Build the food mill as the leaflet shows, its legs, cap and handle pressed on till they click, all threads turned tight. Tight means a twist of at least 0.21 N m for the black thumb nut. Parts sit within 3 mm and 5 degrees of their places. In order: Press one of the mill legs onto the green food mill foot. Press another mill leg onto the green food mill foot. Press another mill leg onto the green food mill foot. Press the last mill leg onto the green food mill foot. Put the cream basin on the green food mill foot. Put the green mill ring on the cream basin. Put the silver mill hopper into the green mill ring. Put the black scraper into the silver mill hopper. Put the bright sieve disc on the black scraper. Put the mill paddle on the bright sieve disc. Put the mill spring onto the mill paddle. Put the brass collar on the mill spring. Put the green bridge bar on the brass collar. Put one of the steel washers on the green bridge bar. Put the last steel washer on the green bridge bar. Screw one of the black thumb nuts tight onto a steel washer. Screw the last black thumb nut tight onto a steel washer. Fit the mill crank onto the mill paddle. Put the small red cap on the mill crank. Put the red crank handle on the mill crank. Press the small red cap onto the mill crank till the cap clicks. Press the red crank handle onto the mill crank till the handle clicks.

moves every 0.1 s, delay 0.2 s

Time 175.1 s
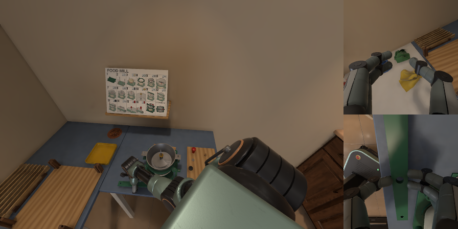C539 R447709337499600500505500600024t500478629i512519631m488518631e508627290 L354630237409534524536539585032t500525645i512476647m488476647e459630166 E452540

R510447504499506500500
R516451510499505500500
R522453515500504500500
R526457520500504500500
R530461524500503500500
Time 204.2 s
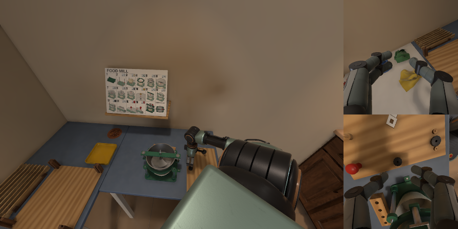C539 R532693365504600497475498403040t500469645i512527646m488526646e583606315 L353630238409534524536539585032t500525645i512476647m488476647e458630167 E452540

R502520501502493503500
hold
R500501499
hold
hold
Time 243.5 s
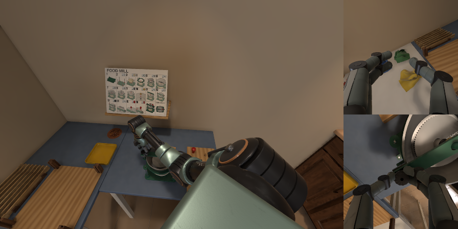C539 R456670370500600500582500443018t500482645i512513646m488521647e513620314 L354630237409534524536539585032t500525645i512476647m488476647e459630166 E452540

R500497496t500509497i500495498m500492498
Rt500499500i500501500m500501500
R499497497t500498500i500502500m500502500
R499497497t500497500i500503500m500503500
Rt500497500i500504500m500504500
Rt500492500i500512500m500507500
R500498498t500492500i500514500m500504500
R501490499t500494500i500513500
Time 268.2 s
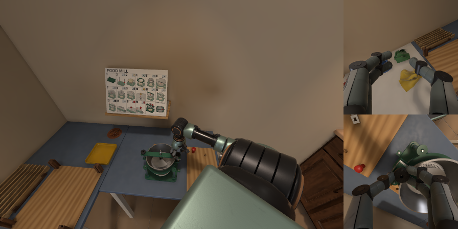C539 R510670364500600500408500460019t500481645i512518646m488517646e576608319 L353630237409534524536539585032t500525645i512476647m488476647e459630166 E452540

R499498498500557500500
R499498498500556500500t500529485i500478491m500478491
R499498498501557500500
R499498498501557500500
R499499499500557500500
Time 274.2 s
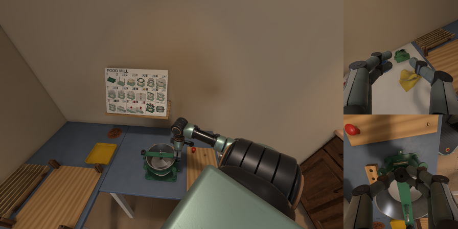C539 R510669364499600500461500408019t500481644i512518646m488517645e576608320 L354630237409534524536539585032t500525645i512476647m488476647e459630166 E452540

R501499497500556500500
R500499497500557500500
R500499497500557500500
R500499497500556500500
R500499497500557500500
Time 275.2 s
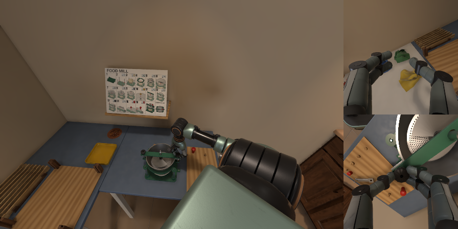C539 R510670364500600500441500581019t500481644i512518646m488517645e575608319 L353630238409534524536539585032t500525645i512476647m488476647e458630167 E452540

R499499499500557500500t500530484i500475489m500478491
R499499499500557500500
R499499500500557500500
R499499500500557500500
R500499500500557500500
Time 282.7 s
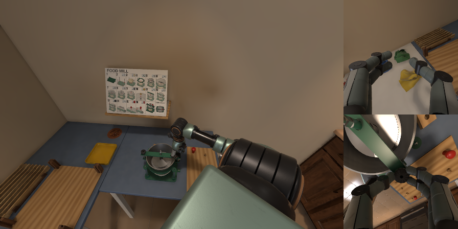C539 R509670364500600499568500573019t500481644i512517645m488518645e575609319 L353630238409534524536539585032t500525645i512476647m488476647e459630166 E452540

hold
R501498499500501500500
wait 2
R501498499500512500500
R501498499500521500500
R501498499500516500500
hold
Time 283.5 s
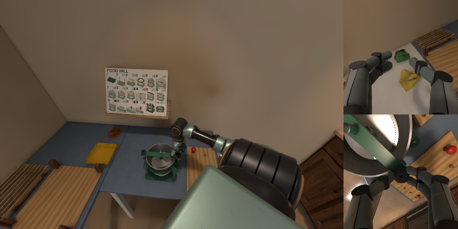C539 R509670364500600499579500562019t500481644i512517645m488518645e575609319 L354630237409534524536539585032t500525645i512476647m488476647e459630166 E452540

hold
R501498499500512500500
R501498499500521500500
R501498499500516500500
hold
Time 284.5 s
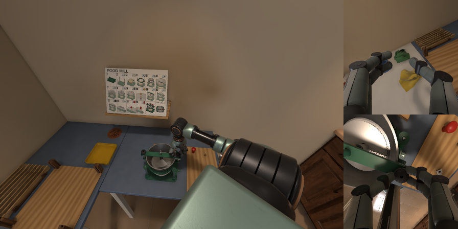C539 R509670364500600499596500527019t500481644i512517645m488518645e575609319 L354630237409534524536539585032t500525645i512476647m488476647e459630166 E452540

hold
R501498499501512500500
R501498499501522500500
R501498499500516500500
hold
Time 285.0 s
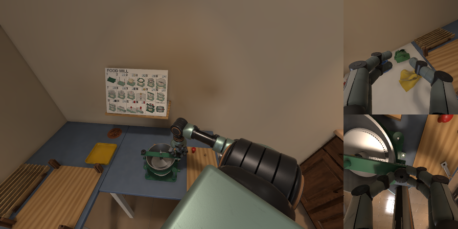C539 R509670364500600500600500507019t500481644i512517645m488518645e575609319 L354630237409534524536539585032t500525645i512476647m488476647e459630166 E452540

R501498499500502500500
hold
R501498499500503500500
R501498499500512500500
R501498499500521500500
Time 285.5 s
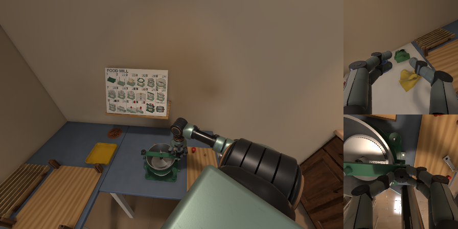C539 R509670364500600499600500501019t500481644i512517645m488518645e575609319 L354630237409534524536539585032t500525645i512476647m488476647e459630166 E452540

R501498499500516500500
R501498498500507500500
R501498497i500480492m500477490
hold
R501498496500502500500
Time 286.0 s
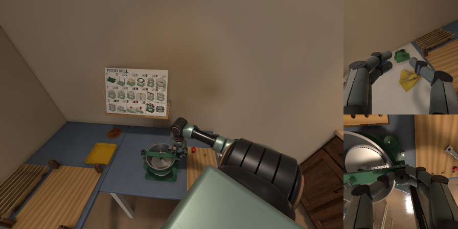C539 R509670364500600499598500482019t500481644i512516645m488519645e575609319 L354630237409534524536539585032t500525645i512476647m488476647e459630166 E452540

R501498497500510500500
R501498497500517500500
R501498496500513501500
Ri500483492m500476489
R500498496500501500500
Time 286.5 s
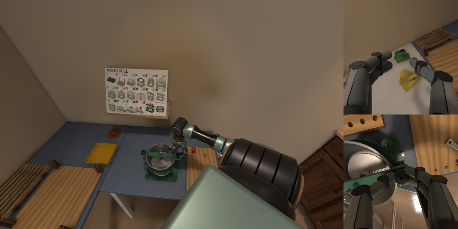C539 R510670364500600500594500465018t500481644i512514645m488519645e575608319 L354630237409534524536539585032t500525645i512476647m488476647e459630166 E452540

hold
hold
R500497495t500521490i500488495m500481493
Rt500508497i500496498m500493498
Rt500499500i500501500m500501500
Rt500498500i500502500m500502500
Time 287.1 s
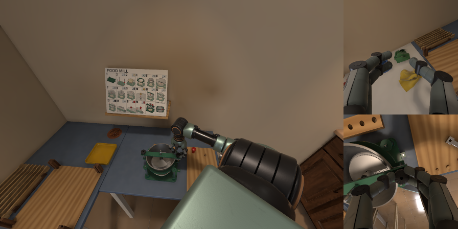C539 R510670364500600500594500465019t500481644i512514645m488519646e576608319 L354630237409534524536539585032t500525645i512476647m488476647e459630166 E452540

Rt500498500i500503500m500503500
Rt500497500i500504500m500504500
Rt500494500i500511500m500505500
Rt500492501i500512501m500505501
Rt500495501i500509501
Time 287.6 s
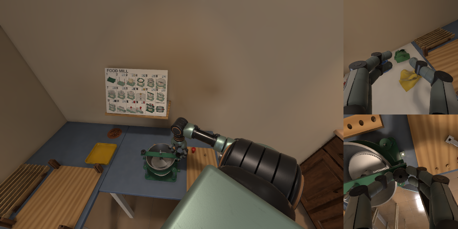C539 R509669364500600500594500465028t500476645i512519645m488523646e575608320 L353630238409534524536539585032t500525645i512476647m488476647e458630167 E452540

R500498500i500503501
R500492500500496500500
R501485499500491500500m500501500
R503481494499486501500
R506481489498483501500
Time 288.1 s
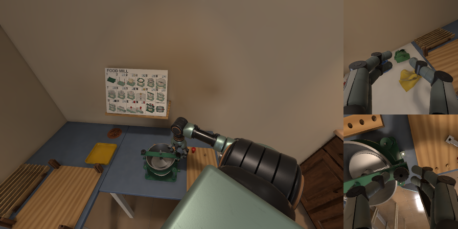C539 R509667364500600500595500468040t500470646i512528647m488527647e576606321 L353630238409534524536539585032t500525645i512476647m488476647e458630167 E452540

R511498480500480501500
R516520472502477501500
R519535474502476500500
R518539482502478500500
R514533492502484500500
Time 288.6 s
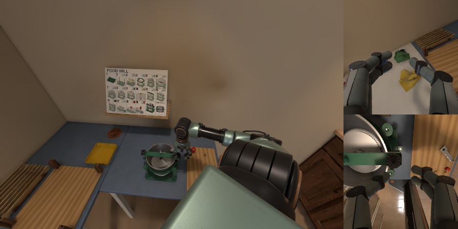C539 R515669355499600500600501505041t500470646i512528647m488528647e586599319 L353630238409534524536539585032t500525645i512476647m488476647e459630166 E452540

R511525499501489499500
R506514501
hold
R500499499500500500500
hold
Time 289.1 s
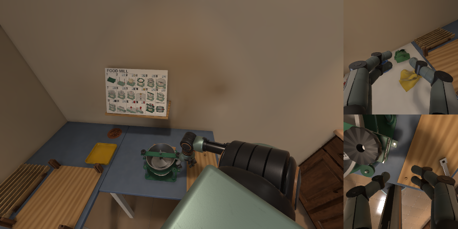C539 R520683353500600501596500527041t500470646i512528647m488528647e587604312 L353630238409534524536539585032t500525645i512476647m488476647e458630167 E452540

hold
B496494494
B487482483
B478470471
B471461462
R510501502 B469458459
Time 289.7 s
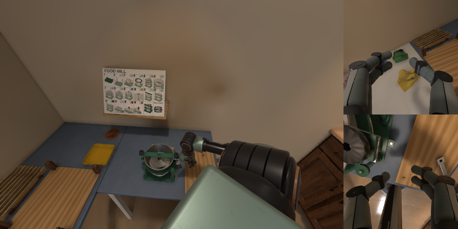C539 R522682353501600502596499527041t500470646i512528647m488528647e595604313 L355631238409535524537538585032t500525645i512476647m488476647e464630169 E452540

B470458459
B475465465
B483476476
B493490490
hold
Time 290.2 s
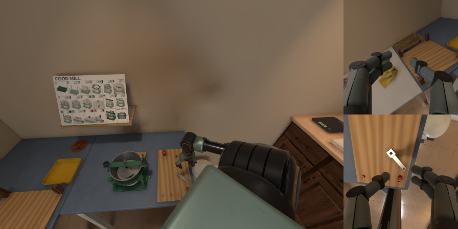C540 R519683352499600501596501527041t500470646i512528647m488528647e585604311 L352629237409533523536539585032t500525645i512476647m488476647e455630166 E452540

hold
hold
hold
hold
hold
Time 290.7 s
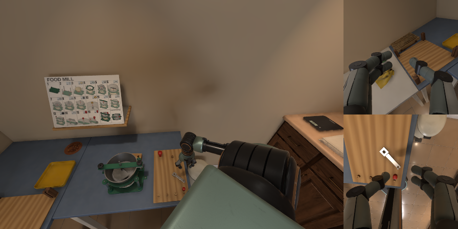C539 R521682353500600501596500527041t500470646i512528647m488528647e588604313 L354631238409534524536538585032t500525645i512476647m488476647e460630167 E452540

hold
hold
hold
hold
Rt500495502i500506502m500506502
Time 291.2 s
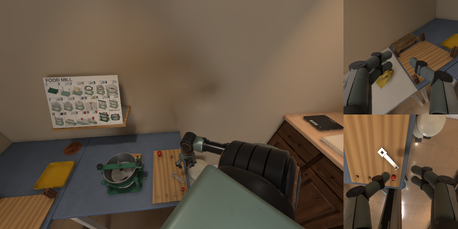C539 R520682353500600501596500527041t500470646i512528647m488528647e587604312 L353630238409534524536539585032t500525645i512476647m488476647e458630167 E452540

Rt500482504i500520504m500520504
Rt500468503i500535502m500535502
Rt500462499i500538499m500538499
Rt500473497i500528496m500528496
Rt500484496i500516496m500516496
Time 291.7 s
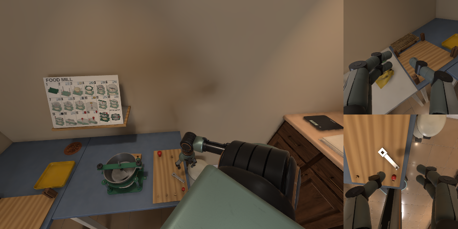C539 R520683353500600501596500527086t500449650i512551651m488552651e586604312 L353630238409534524536539585032t500525645i512476647m488476647e458630167 E452540

Rt500492498
hold
Rt500501500i500498500m500498500
R499504498500497500500t500512499i500489500m500489500
R496511498499492500500i500488500m500488500
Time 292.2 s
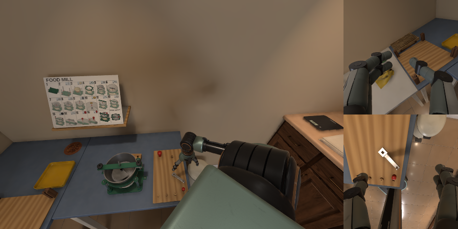C539 R520683353500600501596500527126t500425646i512573647m488573647e587604312 L353630238409534524536539585032t500525645i512476647m488476647e458630167 E452540

R492517497499488500500t500509499i500489500m500489500
R488519496500485499500t500507499i500489499m500489499
R487519495501484499500t500506500i500489500m500489500
R486519495501484500500t500506500i500489500m500489500
R487520495501483500500t500506500i500488498m500488498
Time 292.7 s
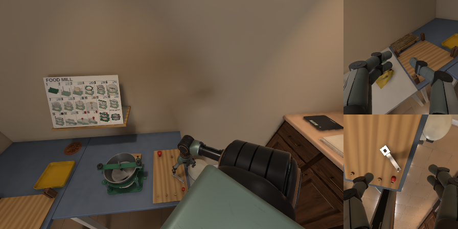C539 R516690352500600500589500545100t500440646i512557647m488557647e577616304 L353630238409534524536539585032t500525645i512476647m488476647e458630167 E452540

R488521496500482500500t500507500i500488495m500488495
R490521497500482500500t500508500i500488490m500488490
R493522497500482500500t500509500i500487486m500487486
R497518497500486500500t500509497i500489489m500489489
R499512498500490501500t500509493i500489493m500489493
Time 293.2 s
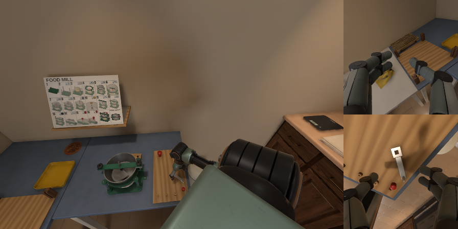C539 R510702350500600500569500572071t500450646i512538640m488538640e566624298 L353630238409534524536539585032t500525645i512476647m488476647e458630167 E452540

R500506499500494501500t500509489i500490497m500490497
Rt500512486i500494499m500494499
Rt500511490i500496500m500495500
Rt500509494i500498500m500498500
Rt500507498
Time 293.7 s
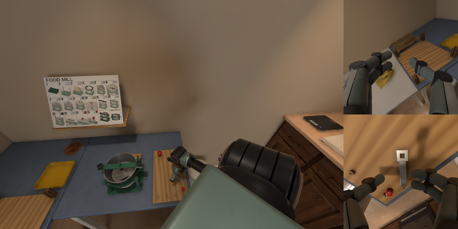C539 R509707350500600500559500581041t500466633i512524631m488524631e564625297 L353630238409534524536539585032t500525645i512476647m488476647e458630167 E452540

Rt500506500
Rt500505500
R501500500
hold
R500499500
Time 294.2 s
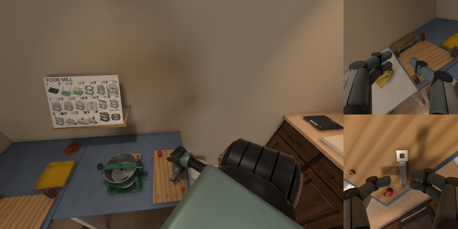C539 R509707350500600500559500581029t500476629i512522631m488522631e564625297 L353630238409534524536539585032t500525645i512476647m488476647e458630167 E452540

hold
hold
R502510499
R503520500
R503522500
R501518500
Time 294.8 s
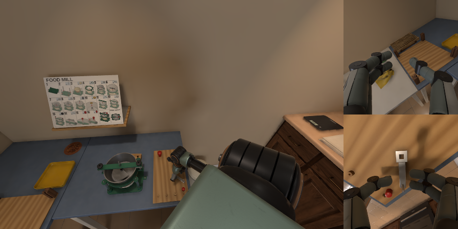C539 R510711350500600500559500581029t500477629i512522631m488522631e562626297 L353630238409534524536539585032t500525645i512476647m488476647e458630167 E452540

R501514499
R500509499
R500504499
R500501499501500500500
hold
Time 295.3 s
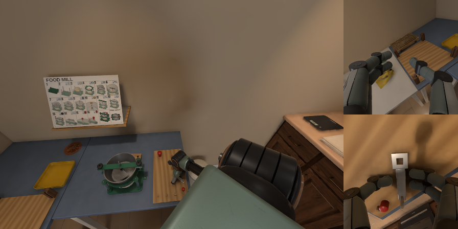C539 R510719350500600500559500581028t500477629i512522630m488522630e558627296 L353630238409534524536539585032t500525645i512476647m488476647e459630167 E452540

hold
Rt500503501i500496501m500496501
hold
Ri500495500m500495500
Rt500503500i500495500m500495500
Rt500503500i500495500m500495500
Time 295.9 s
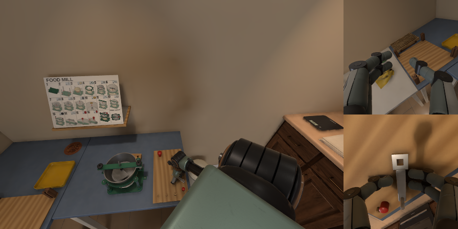C539 R510719351500600501559499581023t500479630i512519631m488519631e558627296 L353630238409534524536539585032t500525645i512476647m488476647e458630167 E452540

Rt500503500i500495500m500495500
Rt500503500i500495500m500495500
Rt500504500i500495500m500495500
Rt500499500i500500501m500500501
Rt500501499i500499499m500499499
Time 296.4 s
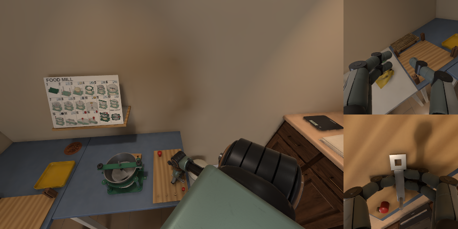C539 R510719351500600501559499581014t500482629i512512631m488513631e558627296 L353630238409534524536539585032t500525645i512476647m488476647e458630167 E452540

Rt500503498i500498498m500498498
Rt500505498i500497498m500497498
hold
Rt500505498i500496499m500496499
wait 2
R501491498
R499480498500499500500
R493469497500496500500
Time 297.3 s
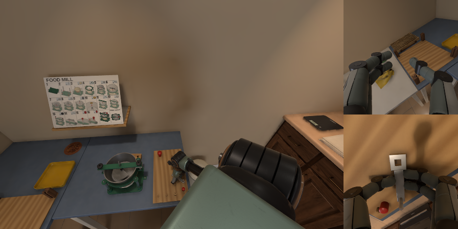C539 R510719350500600501559500581012t500483629i512512630m488512630e559627296 L353630238409534524536539585032t500525645i512476647m488476647e458630167 E452540

R487462495500493501500
R482458495500491501500
R477456495500490501500
R472458496500491501500
R468460497499491501500
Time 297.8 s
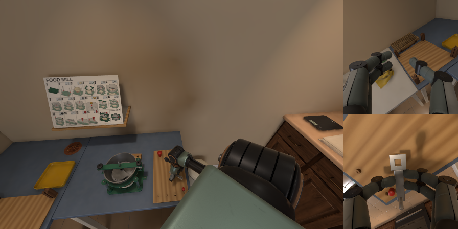C539 R503700349499600501550500587012t500483629i512512630m488512630e562626296 L353630238409534524536539585032t500525645i512476647m488476647e458630167 E452540

R465463498499491501500
R462465499500492501500
R460468500500492501500
R457469501500492501500
R456472501500492500500
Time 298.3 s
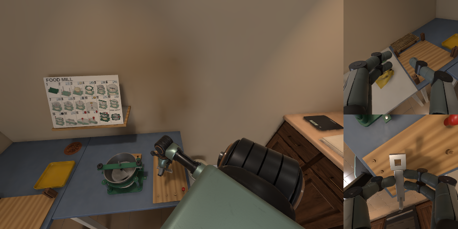C539 R484680348497600500535501594012t500483629i512512630m488512630e545630298 L353630238409534524536539585032t500525645i512476647m488476647e459630167 E452540

R455475501501493500500
R454477502501493500500
R454479502500492500500
R452482503500491500500
R452486503500490499500
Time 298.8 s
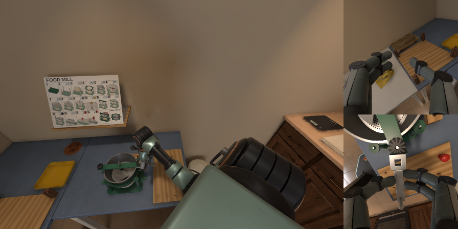C539 R460666349496600500521500598012t500483629i512512630m488512630e517628298 L354630238409534524536539585032t500525645i512476647m488476647e459630167 E452540

R453492502500488498500
R457498500501486498500
R470503499501487498500
R485505498500491498500
R496504499500495499500
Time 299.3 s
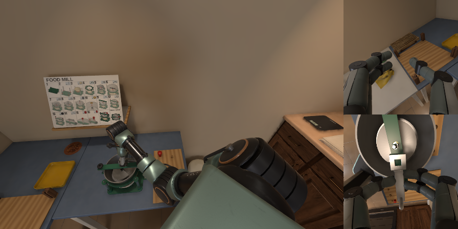C539 R435662350500600500499500600012t500483629i512512630m488512630e495618301 L354630237409534524536539585032t500525645i512476647m488476647e459630166 E452540

hold
R502499500
hold
hold
R503502499500501501500
